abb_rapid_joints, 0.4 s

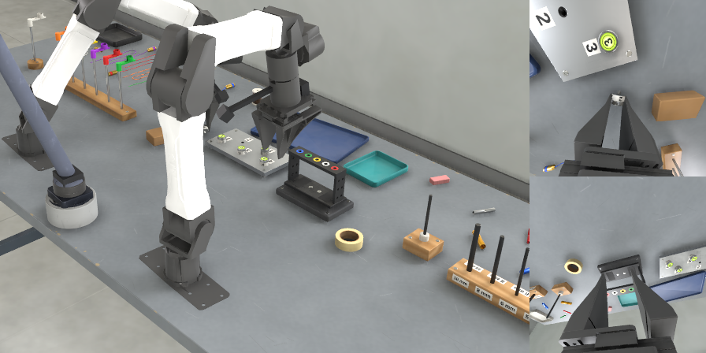R joints 10 -3 97 76 92 10, 308 -255 162, 16 0 -99, 1 100 0, 42. L joints 19 35 82 66 89 86, 421 122 21, -6 0 -100, -92 40 5, 19. Camera -579 -1245 885, 57 65 -51, 76 -65 3
T_ROB_R: MoveAbsJ [9.5,-2.9,97.2,76.3,91.5,9.9], vmax, fine, tool0;
T_ROB_R: g_MoveTo 42.1;
T_ROB_L: MoveAbsJ [19.4,34.8,82.4,66.0,88.8,86.1], vmax, fine, tool0;
T_ROB_L: g_MoveTo 19.1;

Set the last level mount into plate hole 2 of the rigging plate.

T_ROB_L: MoveAbsJ [30.3,33.0,82.0,67.1,110.6,101.1], vmax, fine, tool0;
T_ROB_L: g_MoveTo 16.3;
